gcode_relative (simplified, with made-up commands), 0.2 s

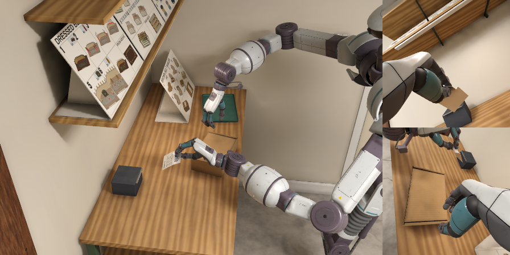R 672 -229 998, -16 -15 -98, 72 66 -22, 40, tips 21 28 153, 30 88 155, 6 88 154. L 833 55 1009, 88 -15 -46, -45 7 -89, 0, tips 21 -50 152, 30 -64 154, 6 -63 153. Base. Camera 699 1495 2149, 5 -82 -57, -100 -5 0

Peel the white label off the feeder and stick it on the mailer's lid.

T1 G91 G1 X0.0 Y0.0 Z0.0 A0.0 B0.0 C0.0 S40.8
T2 G91 G1 X-43.1 Y-11.2 Z1.4 A0.2 B0.5 C-2.7 S0.0
